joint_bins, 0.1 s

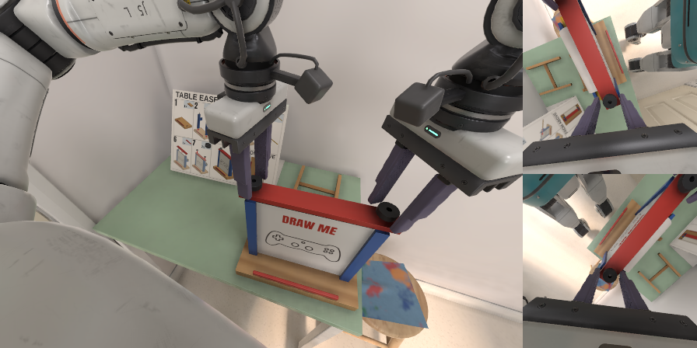R joints 111 21 -90 98 -69 95 -55, 406 -46 277, 0 -1 -100, 73 68 0, 46. L joints 115 47 -90 120 -66 97 -17, 353 178 277, 0 1 -100, -100 2 0, 46. Torso joints 332. Base. Camera 141 41 544, 62 35 -70, 49 -87 0

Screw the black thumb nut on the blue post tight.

126 128 131 129 126 129 89 92 136 129 119 130 130 122 169 92 128 128 128 128
